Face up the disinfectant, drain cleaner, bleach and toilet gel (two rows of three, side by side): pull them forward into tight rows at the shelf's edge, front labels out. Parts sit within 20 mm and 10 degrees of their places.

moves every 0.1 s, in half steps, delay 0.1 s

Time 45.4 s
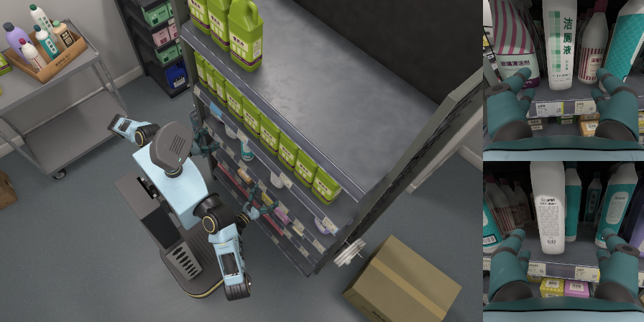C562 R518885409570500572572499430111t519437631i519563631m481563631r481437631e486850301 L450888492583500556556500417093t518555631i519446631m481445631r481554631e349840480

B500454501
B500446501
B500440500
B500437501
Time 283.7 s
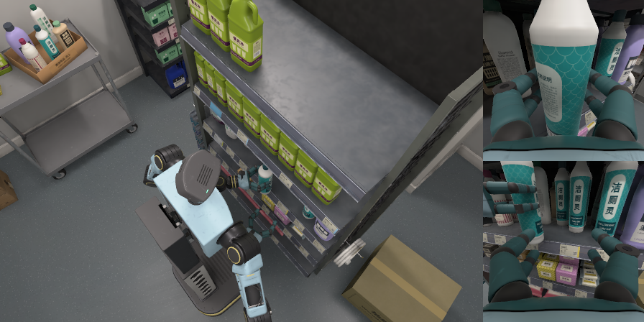C562 R516891383556500583583500444081t519451631i519548631m481548631r481451631e505851276 L517876427600500510510500400056t518536631i519463631m481463631r481535631e387866430

R466516464500454500500t500499500 L464500393500548500500
R466510464500454500500r500499500 L464500397500546500500
R466504466500458500500 L466498407500544500500
R469502468500462500500 L471498418500538500500
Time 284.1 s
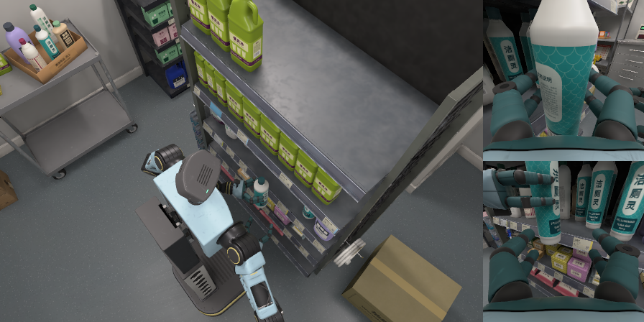C562 R510894377533500595595500467083t519450631i519550631m481550631r481451631e515844273 L512876409599500484484500401056t518536631i519463631m481463631r481535631e386862442

R472500473500470500500 L476498435500532500500
R478500482500476500500 L482500451500524500500
R487500507 L488498470500516500500
R495500536
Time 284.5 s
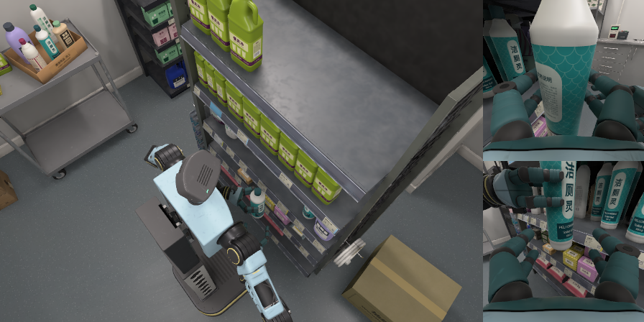C562 R505895373515500599599500485084t519450631i519550631m481550631r481450631e521838273 L508877397594500466466500406056t518536631i519463631m481463631r481535631e390860451

R504498567
R507498584
R508498590
R507500584
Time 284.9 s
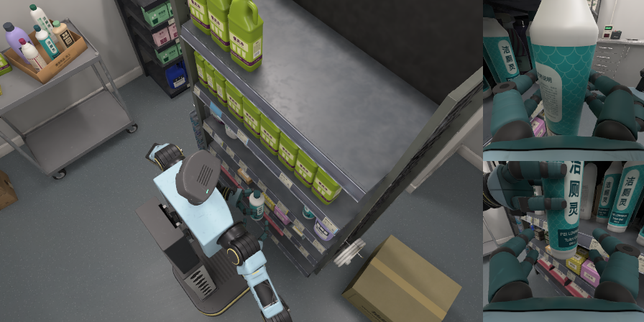C562 R505895381512500599599500488084t519450631i519550631m481550631r481450631e520843275 L507877395593500463463500407056t518536631i519463631m481463631r481535631e391859453

R506498570
R505498554
R503498532 L498498498
hold
